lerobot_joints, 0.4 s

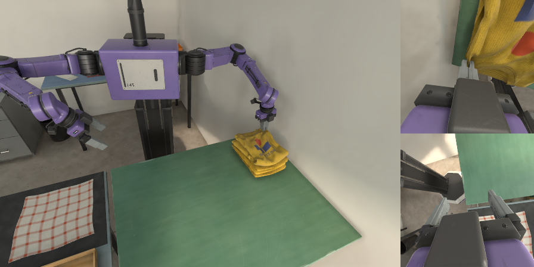R joints 105 62 76 114 104 86 96, 411 -137 255, -24 52 -82, 96 27 -11, 94. L joints 92 130 72 116 -80 -92 37, 205 616 103, -5 15 -99, 33 -93 -16, 4. Torso joints 753. Base. Camera 1045 164 789, -76 10 -64, 10 99 4
{"right_j1.pos": 104.9, "right_j2.pos": 61.6, "right_j3.pos": 76.1, "right_j4.pos": 114.0, "right_j5.pos": 103.9, "right_j6.pos": 85.8, "right_j7.pos": 96.0, "right_grip.pos": 100, "left_j1.pos": 91.8, "left_j2.pos": 130.1, "left_j3.pos": 72.4, "left_j4.pos": 116.4, "left_j5.pos": -80.5, "left_j6.pos": -91.8, "left_j7.pos": 36.6, "left_grip.pos": 5, "t1.pos": 752.9, "forward.pos": 0.0, "left.pos": 0.0, "turn_left.pos": 0.0}

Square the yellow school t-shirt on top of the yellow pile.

{"right_j1.pos": 104.9, "right_j2.pos": 61.6, "right_j3.pos": 76.1, "right_j4.pos": 113.9, "right_j5.pos": 103.9, "right_j6.pos": 85.8, "right_j7.pos": 96.0, "right_grip.pos": 100, "left_j1.pos": 92.0, "left_j2.pos": 129.3, "left_j3.pos": 71.7, "left_j4.pos": 115.8, "left_j5.pos": -82.2, "left_j6.pos": -91.0, "left_j7.pos": 35.2, "left_grip.pos": 7, "t1.pos": 752.9, "forward.pos": 0.0, "left.pos": 0.0, "turn_left.pos": 0.0}
